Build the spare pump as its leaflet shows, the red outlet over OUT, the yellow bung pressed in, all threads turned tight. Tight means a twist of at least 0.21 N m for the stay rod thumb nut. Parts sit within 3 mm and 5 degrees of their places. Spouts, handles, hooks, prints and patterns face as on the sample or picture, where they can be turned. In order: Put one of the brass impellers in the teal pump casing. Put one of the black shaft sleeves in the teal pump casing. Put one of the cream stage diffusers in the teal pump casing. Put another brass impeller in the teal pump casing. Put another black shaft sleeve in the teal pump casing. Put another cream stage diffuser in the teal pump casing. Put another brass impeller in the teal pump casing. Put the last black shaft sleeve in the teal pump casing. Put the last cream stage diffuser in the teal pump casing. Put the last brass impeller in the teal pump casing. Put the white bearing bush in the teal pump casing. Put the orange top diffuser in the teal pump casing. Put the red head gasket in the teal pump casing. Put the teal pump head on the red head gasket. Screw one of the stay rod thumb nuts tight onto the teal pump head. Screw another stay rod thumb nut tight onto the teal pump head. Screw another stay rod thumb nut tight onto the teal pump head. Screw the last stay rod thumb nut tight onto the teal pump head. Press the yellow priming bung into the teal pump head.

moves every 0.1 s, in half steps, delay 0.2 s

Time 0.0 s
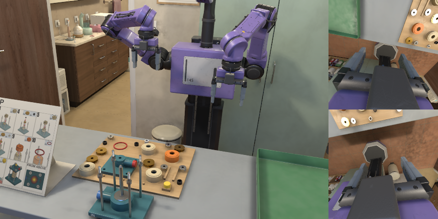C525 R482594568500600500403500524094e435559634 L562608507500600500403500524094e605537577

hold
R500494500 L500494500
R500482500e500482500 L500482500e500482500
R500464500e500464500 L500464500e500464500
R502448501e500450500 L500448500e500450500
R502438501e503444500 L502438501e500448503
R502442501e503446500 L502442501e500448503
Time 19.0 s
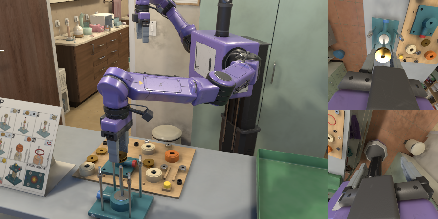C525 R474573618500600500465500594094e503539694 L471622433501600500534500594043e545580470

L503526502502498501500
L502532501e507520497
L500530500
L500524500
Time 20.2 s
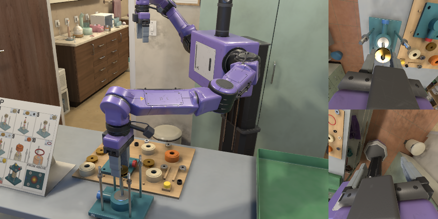C525 R474573618500600500465500594094e503539694 L472637434500600501534499594043e547587469

L500552500e501528506
L500540500
L502530501
L502522501
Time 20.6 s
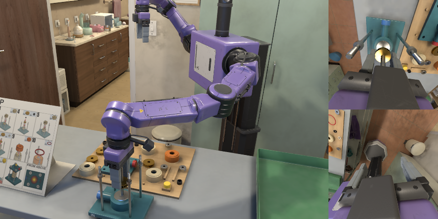C525 R474573618500600500465500594094e503538694 L472647434500600501534499594043e547591470

L500516500
L500510500
hold
hold
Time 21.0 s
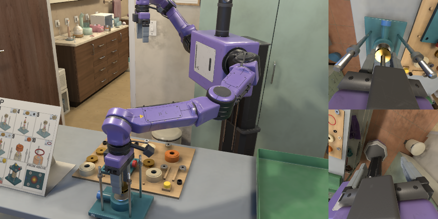C525 R474573618500600500465500594094e503538694 L472650434500600501534499594043e547592470

hold
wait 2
L500498500500500500510
hold
hold
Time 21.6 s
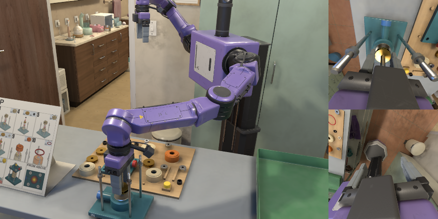C525 R474573618500600500465500594094e503538694 L472651434500600501534499594053e547592470

hold
L500484500
L500454500
L501420498
L502392501
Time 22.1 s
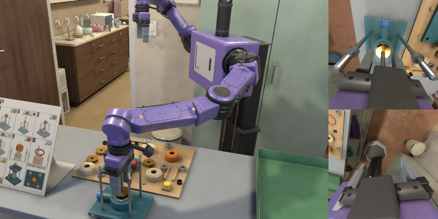C525 R474573618500600500465500594094e503538694 L472649434500600501534499594053e547591470

L501380506e500458497
L498376513e492458501
L490398537
L480434572498496499500
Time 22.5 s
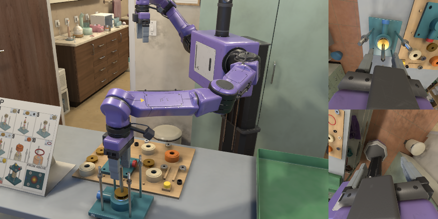C525 R474573618500600500465500594094e503538694 L472630434500600500534500594053e547584469

L474470602498494499500
L470494617500492500500
L471510622e493506503
L471522622503494500500e490514507
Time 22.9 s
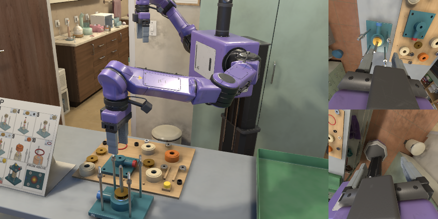C525 R474573618500600500465500594094e503538694 L468619447500600499531501595053e548581469

L470536621503492500500e479516512
L472546615501492498500e477518515
L471556612500492500500e474526519
L473560609500494500500
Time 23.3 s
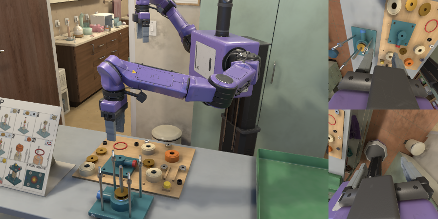C525 R474573618500600500465500594094e503539694 L463623468500600500527500596053e545583471

L472562608502494501500
L472562608502494501500
L474562605502494501500e465528532
L476564599500494500500e464532536
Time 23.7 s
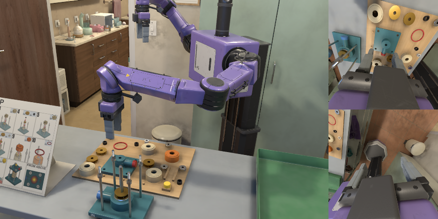C525 R474573618500600500465500594094e503538694 L458634487500600500523500597053e539587475

L481568578500494500500e468536534
L487570549500494500500e481536526
L495558521e496528512
L500536507502498501500
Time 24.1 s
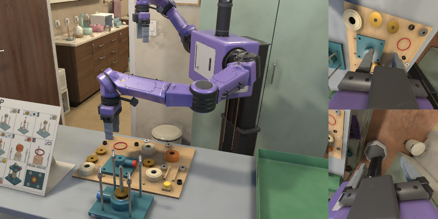C525 R474573618500600500465500594094e503538694 L453646504501600500519500598053e533593481

hold
hold
hold
hold
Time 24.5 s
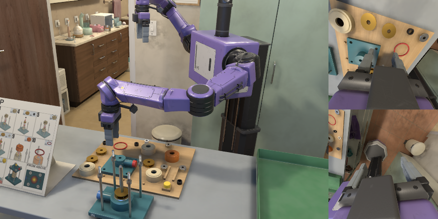C525 R474573618500600500465500594094e503539694 L453652505500600500518500598053e533595481

B500500495
B500500480
B500500462
R501500506 L499498504 B500500450
